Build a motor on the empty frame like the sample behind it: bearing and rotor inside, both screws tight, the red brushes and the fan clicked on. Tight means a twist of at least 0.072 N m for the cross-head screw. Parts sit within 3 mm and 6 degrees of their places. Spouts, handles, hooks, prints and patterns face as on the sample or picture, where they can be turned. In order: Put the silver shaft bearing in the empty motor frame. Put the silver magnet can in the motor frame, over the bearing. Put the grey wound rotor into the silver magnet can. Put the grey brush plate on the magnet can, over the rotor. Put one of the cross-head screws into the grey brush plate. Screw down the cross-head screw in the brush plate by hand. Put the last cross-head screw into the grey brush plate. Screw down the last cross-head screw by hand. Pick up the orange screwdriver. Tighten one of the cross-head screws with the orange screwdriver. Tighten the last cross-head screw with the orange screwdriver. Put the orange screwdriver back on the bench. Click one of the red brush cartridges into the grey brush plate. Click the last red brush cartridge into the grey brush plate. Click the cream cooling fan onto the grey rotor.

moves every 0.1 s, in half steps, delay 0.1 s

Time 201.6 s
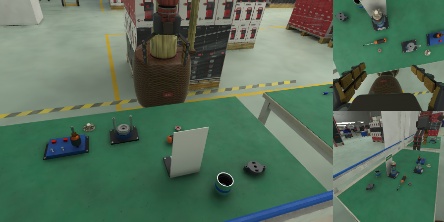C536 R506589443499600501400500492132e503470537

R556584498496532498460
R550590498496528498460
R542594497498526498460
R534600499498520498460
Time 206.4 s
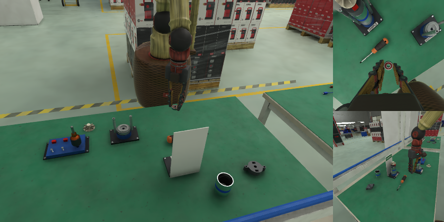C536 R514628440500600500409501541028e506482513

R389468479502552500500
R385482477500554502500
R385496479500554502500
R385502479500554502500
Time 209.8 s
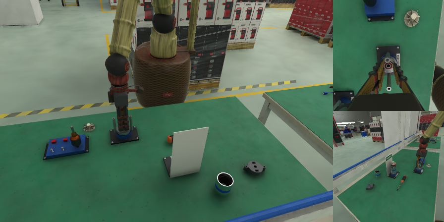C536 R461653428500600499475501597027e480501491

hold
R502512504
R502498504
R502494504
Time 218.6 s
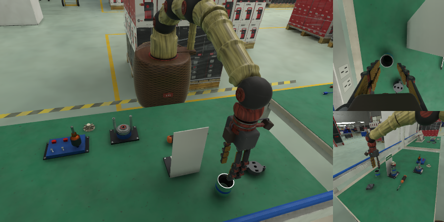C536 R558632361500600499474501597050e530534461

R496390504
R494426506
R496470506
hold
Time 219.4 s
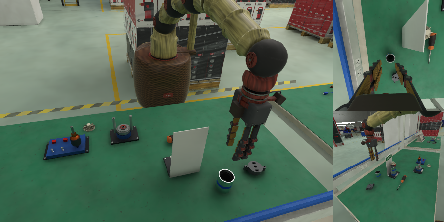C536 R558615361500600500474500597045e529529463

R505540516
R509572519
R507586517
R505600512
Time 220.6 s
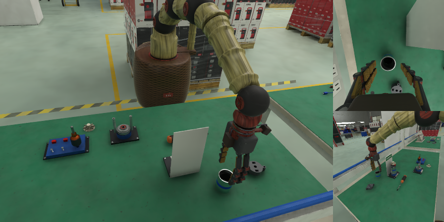C536 R561645365500600500474500597078e532539460

hold
R498510502
R498524502
R496536502
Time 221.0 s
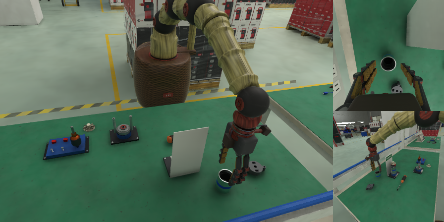C536 R561647364500600500474500597078e532539460

R498532500498500500473
R498526502
R498518504
R496508504
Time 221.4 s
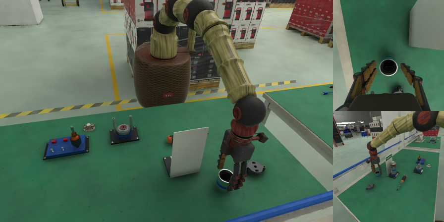C536 R561654364500600500474500597077e532544459

hold
hold
R498496502500500498483
hold
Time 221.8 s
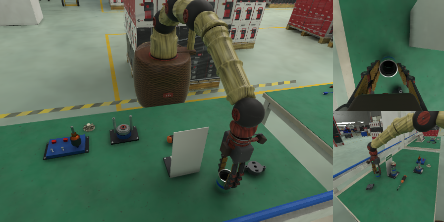C536 R560655364500600500474500597055e532544459

hold
hold
hold
hold
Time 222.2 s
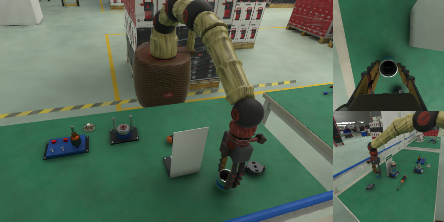C536 R560655364500600500474500597054e532544459

R498474502
R498450504
R498412502
R498388504
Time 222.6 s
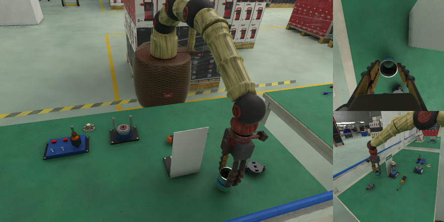C536 R560648364500600500474500597054e532539460

R498376504
R498376504
R496378504
R494378504
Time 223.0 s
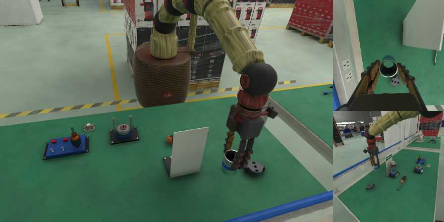C536 R560624365501600500474500597054e530528464

R487378509
R477382516
R460388527
R443400538
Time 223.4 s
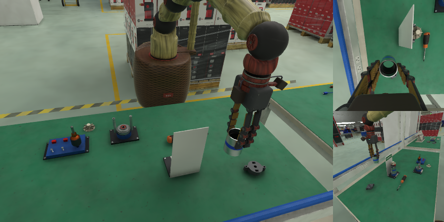C536 R556602367501600500474501597054e527517469

R428420551
R415440558
R407460563
R403476563
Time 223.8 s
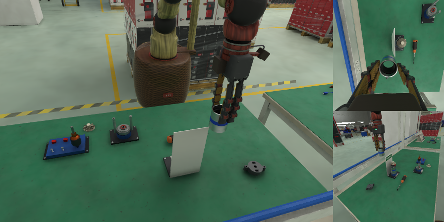C536 R541590377501600499474501597054e519501481

R401488565502500502500
R401496565
R401504567
R403508567
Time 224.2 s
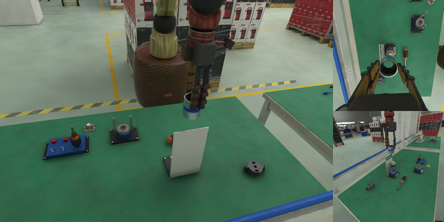C536 R521589389500600499474501597054e510490492

R403516565
R405520563
R407530563
R409534561
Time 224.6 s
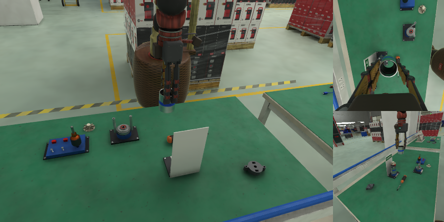C536 R502594402501600500474501597054e502485501

R411540561
R413544560
R415548560
R415550558
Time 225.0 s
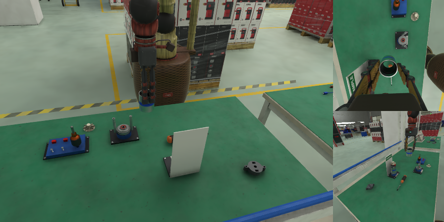C536 R484604413501600500474501597054e495483506

R415550558
R417550558
R421550556
R430552551
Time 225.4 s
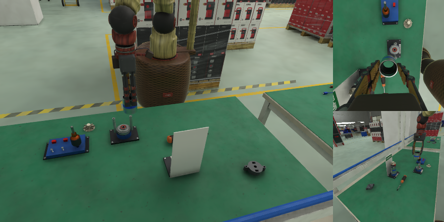C536 R467616424501600500474501597054e489484508

R453550535
R477544516
R496524506
hold
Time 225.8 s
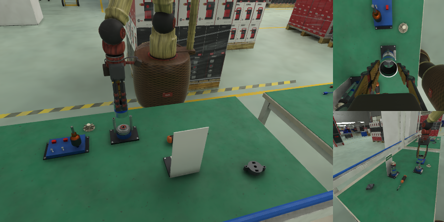C536 R460625428501600500474500597054e485487505

hold
hold
hold
hold
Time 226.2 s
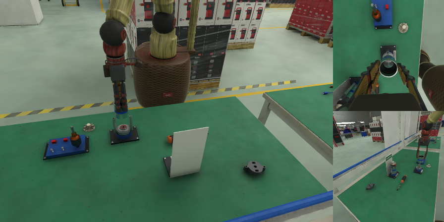C536 R460625429500600500474500597054e485487506

R502496500
R504496500
hold
R504494502
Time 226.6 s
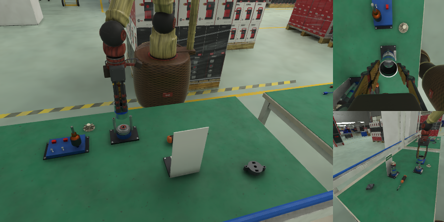C536 R460625428500600500474500597054e485487505

hold
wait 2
R502500502
R502506502
R502516502
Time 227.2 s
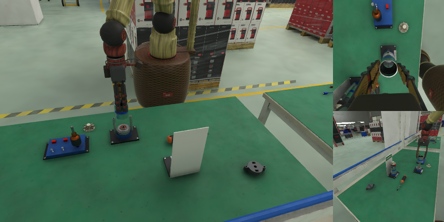C536 R461626428500600500474500597054e485488505

R502522502
R502534502
R500542502
R502544504
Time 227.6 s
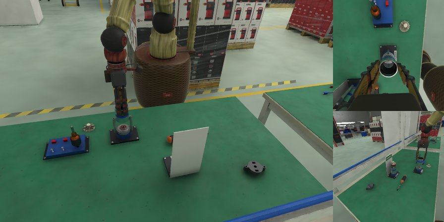C536 R461631428500600500474500597054e484490502

R502540502
R502528502
R500518502
R502510504
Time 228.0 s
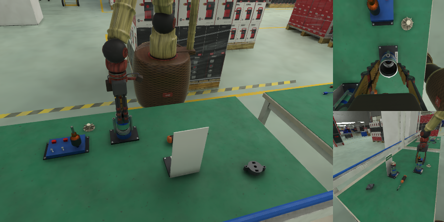C536 R461640428500600500474500597054e483494498

R502506504
R502504502
R502502502
R502500502
